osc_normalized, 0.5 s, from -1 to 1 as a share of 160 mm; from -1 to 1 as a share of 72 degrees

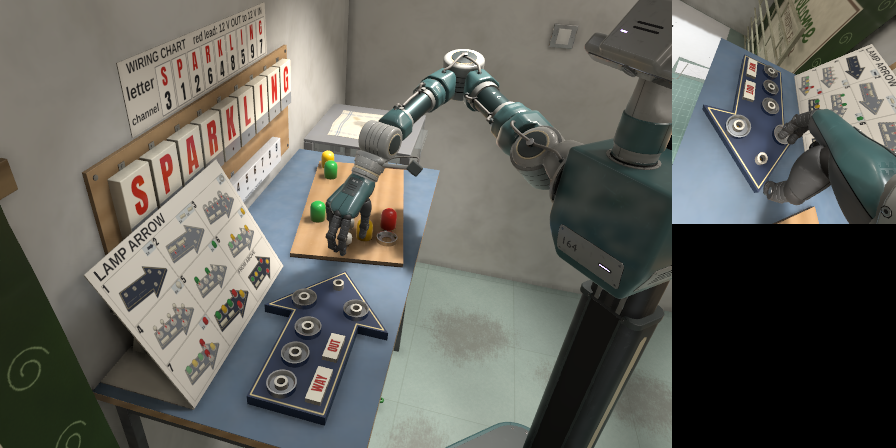R 393 -325 139, 1 2 -100, 91 42 1, 62, tips 15 8 124, 24 85 126, 6 86 125, -9 40 66, -21 39 59. Base. Camera 809 443 758, -37 -75 -55, -90 42 3

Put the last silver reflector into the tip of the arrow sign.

[-0.010, -0.025, 0.007, -0.005, -0.005, -0.019, -0.30, 0.000, 0.000, 0.000, 0.000, 0.000, 0.000, 0.000, 0.000, 0.000, 0.000, 0.000, 0.000, 0.000, 0.000, 0.000, 0.000, 0.000, 0.000]
